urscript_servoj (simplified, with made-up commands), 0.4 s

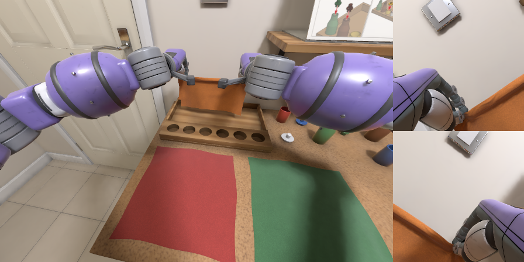R joints 127 35 -86 106 -163 74 -98, 694 -75 175, 63 -2 -78, 78 -2 63, 0, tips 14 47 122, 18 56 126, 4 54 124, -12 50 122. L joints 117 43 -74 107 18 -65 70, 700 128 178, 63 -1 -78, -78 3 -63, 0, tips 15 -48 121, 24 -54 125, 5 -56 124, -12 -51 122. Torso joints 254. Base. Head 8 42. Camera 213 11 362, 74 10 -67, 14 -99 0
right: servoj([2.2148, 0.6080, -1.5071, 1.8468, -2.8445, 1.2925, -1.7094])
right: rq_move(255)
right: set_thumb([0.014, 0.047, 0.122])
right: set_index([0.018, 0.056, 0.126])
right: set_middle([0.004, 0.054, 0.124])
right: set_ring([-0.012, 0.050, 0.122])
left: servoj([2.0499, 0.7545, -1.2871, 1.8677, 0.3085, -1.1424, 1.2216])
left: rq_move(255)
left: set_thumb([0.015, -0.048, 0.121])
left: set_index([0.024, -0.054, 0.125])
left: set_middle([0.005, -0.056, 0.124])
left: set_ring([-0.012, -0.051, 0.122])
set_torso([0.254])
set_base([0.000, 0.000, 0.0000])
set_head([0.1394, 0.7334])

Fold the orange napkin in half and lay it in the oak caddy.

right: servoj([2.4078, 0.5242, -1.8386, 1.6509, -2.8610, 1.0949, -1.4665])
right: set_thumb([0.019, 0.070, 0.109])
right: set_index([0.020, 0.037, 0.117])
right: set_middle([0.005, 0.048, 0.121])
left: servoj([2.0295, 0.6752, -1.3063, 1.6655, 0.2203, -0.9944, 1.2406])
left: set_thumb([0.018, -0.070, 0.109])
left: set_index([0.020, -0.038, 0.117])
left: set_middle([0.005, -0.048, 0.120])
